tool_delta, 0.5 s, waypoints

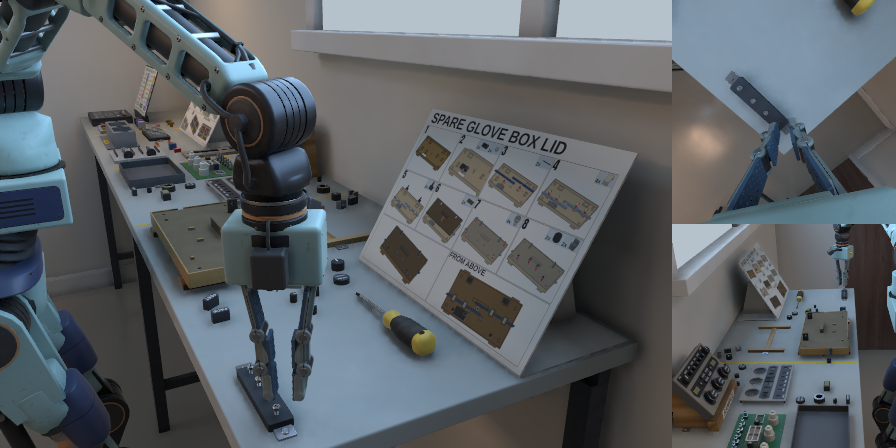R -60 365 543, 1 100 1, 100 -1 -7, 18. Base. Camera 422, 0 33 94, 100 1 0

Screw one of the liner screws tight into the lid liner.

R501489523
